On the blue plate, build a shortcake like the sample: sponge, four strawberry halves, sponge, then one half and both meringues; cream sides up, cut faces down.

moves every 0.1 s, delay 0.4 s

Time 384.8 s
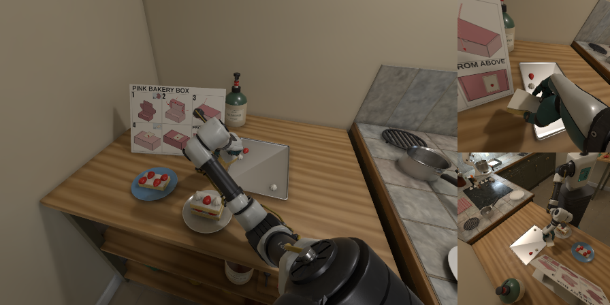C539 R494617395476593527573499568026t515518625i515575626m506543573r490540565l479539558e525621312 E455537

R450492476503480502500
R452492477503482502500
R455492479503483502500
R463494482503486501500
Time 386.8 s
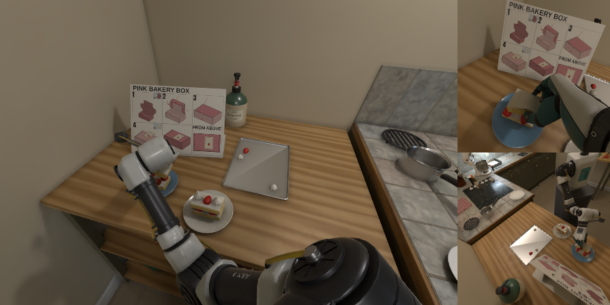C539 R436619377458590514518493598025t515518625i515574626m506543573r490540565l479539558e488621289 E455537

R500509499
hold
hold
hold
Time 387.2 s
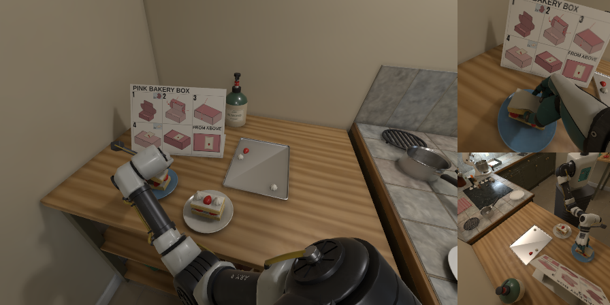C539 R431627379459590514519494598025t515518625i515574626m506543573r490540565l479539558e487622288 E455537

Rl500500501
Rt500498500i500501500
Rt500492500i500508500m500500501r500500501
Rt500489500i500512500
Rt500490500i500510500r500500501
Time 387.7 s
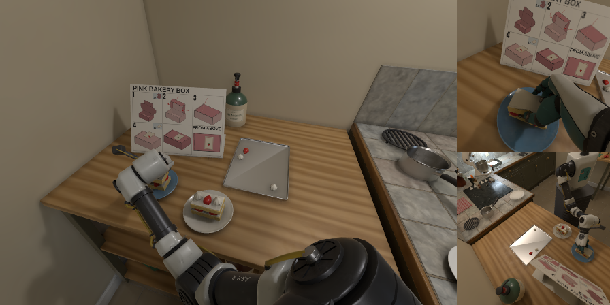C539 R431630379459590514519494598025t515518625i515574626m506543573r490540565l479539558e488622287 E455537

hold
hold
hold
hold
Rt500501500
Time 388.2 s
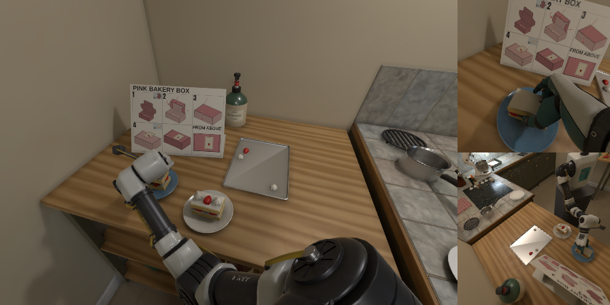C539 R431630379459590514519494598041t515508625i515585626m506543574r490540566l479539559e488622287 E455537

hold
R500495498
R500490498
R500485499
R500482499
R500478499
R500474498
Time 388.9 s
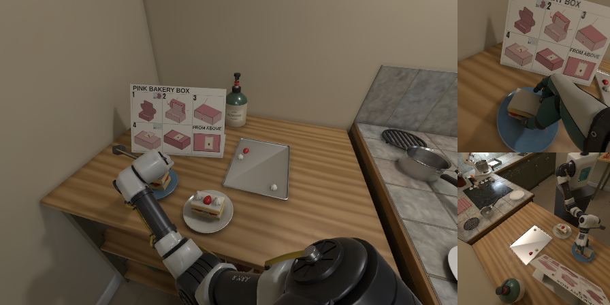C539 R431630379459590514519494598044t515506625i515587626m506543574r490540566l479539559e488622287 E455537

R500471499
R500473499
R500481499
hold
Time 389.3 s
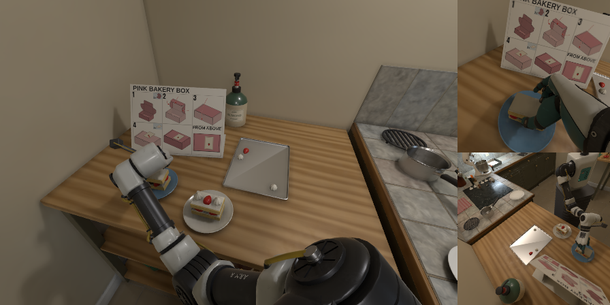C539 R431624379459590514519494598044t515506625i515587626m506543574r490540566l479539559e486621289 E455537

hold
hold
Rt500499500i500501500
Rt500495500i500506500
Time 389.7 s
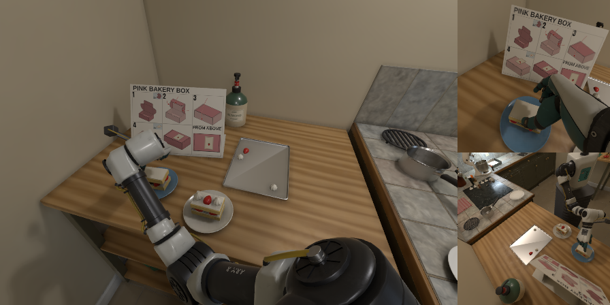C539 R431614379459590514519494598044t515506625i515587626m506543574r490540566l479539559e483617292 E455537

Rt500489500i500512500
Rt500485499i500515498
Rt500487498i501511498
Rt500492498
hold
Ri500502499
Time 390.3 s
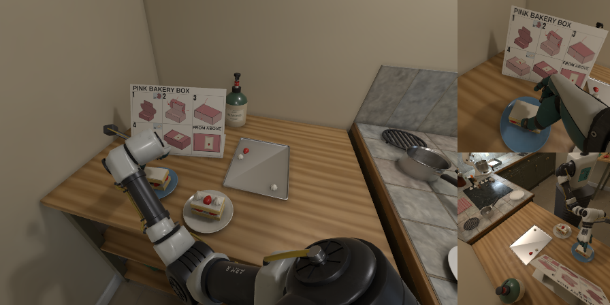C539 R431614379459590514519494598053t515501625i515594626m506543574r490540566l479539559e483617292 E455537

hold
hold
hold
hold
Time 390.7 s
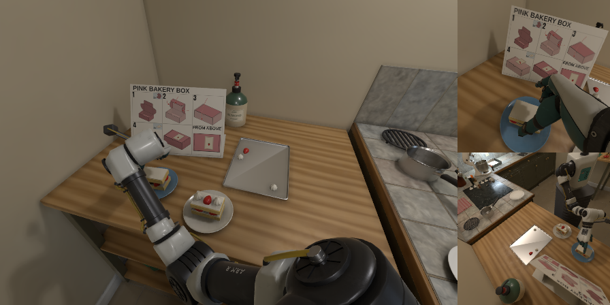C539 R431614379459590514519494598071t515488623i515605624m506543574r490540566l479539559e483617292 E455537

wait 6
R508494502503498499500t500504501i499498500
R516490507506495498500t500516501i499489500
R526486512510492496500t500516499i500490500
R531485515512489495500t500513495i500493498
